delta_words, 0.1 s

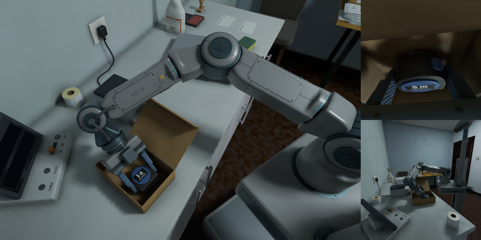R -104 600 257, 50 77 -40, 63 -1 78, 68. Camera 625, 1 79 62, 100 -1 0

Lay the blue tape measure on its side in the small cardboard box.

R down 1 close 10
